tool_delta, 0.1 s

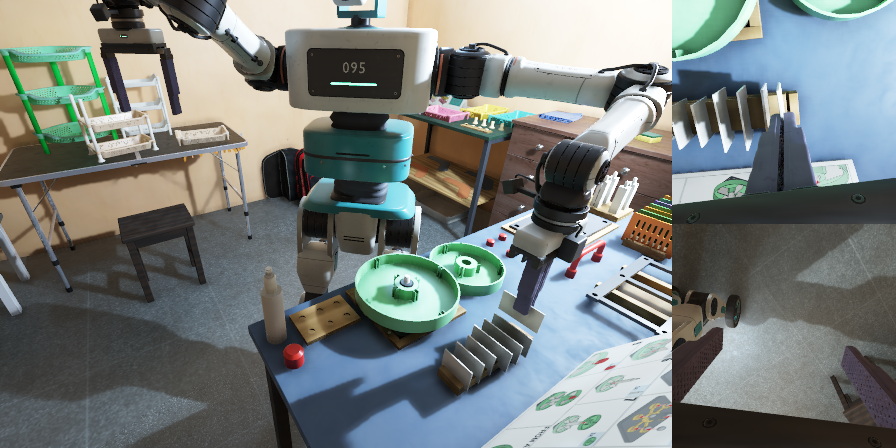R -446 175 856, 0 100 0, -98 0 21, 128. L 331 428 453, 0 100 0, 83 0 56, 2. Base. Camera 517, 0 50 86, 100 0 0

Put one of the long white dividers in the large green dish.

R500500500 L528475481500500474498 B500500500
